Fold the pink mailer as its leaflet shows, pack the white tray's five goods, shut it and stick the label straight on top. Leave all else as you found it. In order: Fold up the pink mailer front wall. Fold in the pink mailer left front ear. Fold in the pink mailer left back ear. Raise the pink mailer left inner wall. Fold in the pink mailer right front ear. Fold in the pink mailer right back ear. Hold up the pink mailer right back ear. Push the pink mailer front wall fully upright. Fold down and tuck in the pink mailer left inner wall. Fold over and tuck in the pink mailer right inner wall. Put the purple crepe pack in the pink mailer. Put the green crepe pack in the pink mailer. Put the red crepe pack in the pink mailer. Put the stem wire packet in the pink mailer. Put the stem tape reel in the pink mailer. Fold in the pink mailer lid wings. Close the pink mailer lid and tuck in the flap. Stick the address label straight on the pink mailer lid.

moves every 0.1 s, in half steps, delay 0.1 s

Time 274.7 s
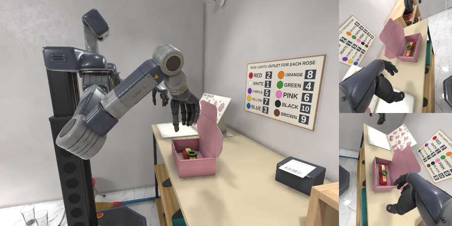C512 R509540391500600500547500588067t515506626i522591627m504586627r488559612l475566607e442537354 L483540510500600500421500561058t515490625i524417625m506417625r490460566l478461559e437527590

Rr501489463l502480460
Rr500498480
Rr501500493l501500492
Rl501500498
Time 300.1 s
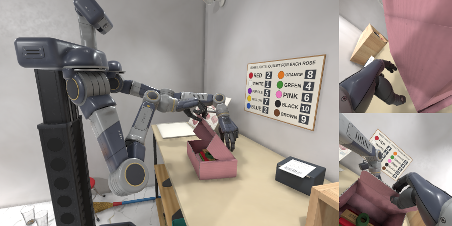C512 R534544431563576513575436516006t515535624i524558625m506555626r490540567l479539559e468569358 L568584446509600498493503600078t515500624i524407626m507406625r490460566l478461560e493530501

Rt500501500i500495500m500499500
Rt500505498i500498499m499497498r500500499
Rt501514495i498495497m499492496r500500497l500500498
Rt502522491i497491496m499489494l501500497
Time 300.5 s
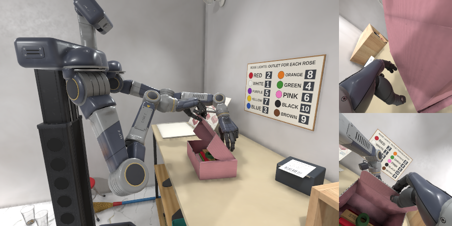C512 R534544431563576513575436516000t515537625i524553626m506552626r490540566l479539559e468569358 L567584446509600498493503600078t515500624i524407626m507406625r490460566l478461560e493530501

R498500500501500494500t503523490i498490496m499488494r500500497
R496502500504498484500t503523490i498490496r500500497l501501498e463510486
R494504499505498476500m498488493l501500498
R494506499505498474500r500500497l500500498
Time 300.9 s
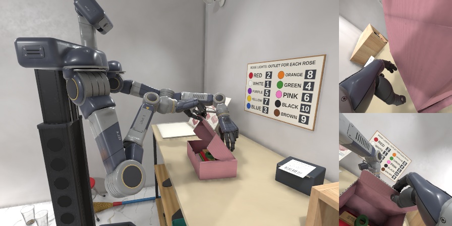C512 R534544431567573514571432515000t516540624i524553625m507552625r490540562l479540556e465570356 L568584446509600498493503600078t515500624i524407626m507406625r490460566l478461560e493530501

R496508500507496473500l500500498
R498510500507494473500r499500497l500500498
R498512500507494473500
R500514500507494473500t502521491i498489495m496487493r500501498l500501498
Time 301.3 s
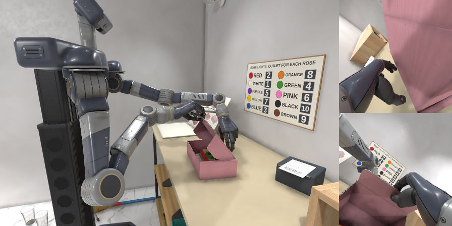C512 R533545431580557519555418513000t516540624i523553625m509552625r490540559l479540554e451572351 L567584446509600498494503600078t515500624i524407626m507406625r490460566l478461560e493530501

R500516498507494473500
R500520498507494475500
R500522500507494475500r499501499l500501499
R502526500507494473500
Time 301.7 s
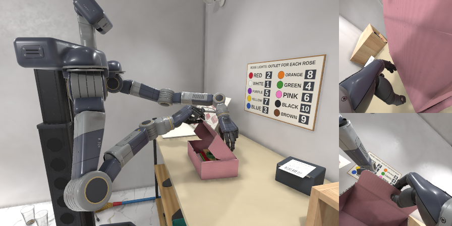C512 R533546431589538526537408510000t516541623i524554625m509552625r490541557l479541552e445570345 L567584446509600498493503600078t515500624i523407626m507406625r490460566l478461560e493530501

R504530500509494473500
R506534501509494475500t501519492m496485492r500501499
R510538501509496475500 Li503499499
R514542500509496475500t502519492m497486493r500502499
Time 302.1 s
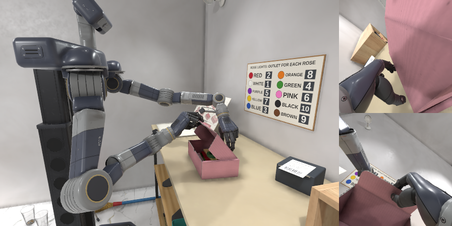C512 R532550431593518531517402505000t516543623i524556626m508554626r490542557l478542551e448567341 L568583447509600498493503600078t515500624i521407626m507406625r490460566l478461560e493530501

R518542500507498477500
R522542502506498479500
R518530504506498487500 Li506499500
R512516503503500494500t502521490i497489495 Li505498500
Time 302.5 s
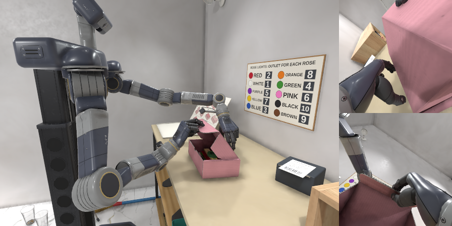C512 R533556431594497534497400499000t516542623i524555625m508555627r490543556l478542551e454568345 L568584447509600498492503600077t515500624i521408625m507406625r490460566l478461560e493530501

Ri498491497 Li506498500
hold
Li505498500
hold
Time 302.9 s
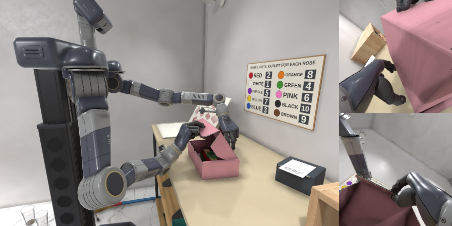C512 R534557431594493534493400497000t515541624i524554626m509556627r490543556l478542551e455568346 L568584447509600498492503600078t515500624i523407625m507406625r490460566l478461560e493530501

R508508503497500506500t502512496i499495498m498492497 Li505498500
R510512503t500501500i499500500m500499500
R512516503497500508500t500499500i500501500m500501500e496504504
R512516503497502512500t500498500i500502500m500502500 Li505497500
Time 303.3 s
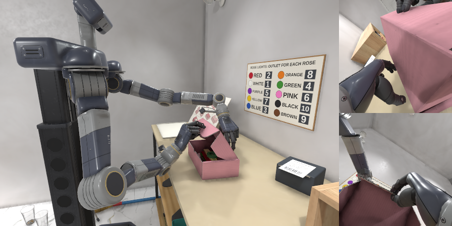C512 R534557431594494534494400498001t515541624i524556626m508557627r490543556l478542551e455568346 L568583447509600498492503600078t515500624i524407625m507406625r490460566l478461560e493530501

R510514503494502513500t500497499i500502499m500501499
R508512501494502513500t500493500i499505499m499504498r500499502l500499501
R508512501494502515500t500482500i499513499m499510497r500496504l501497503 Li503498500
R506510501494502517500t500479500i499519498m499514496r500499505l501498505
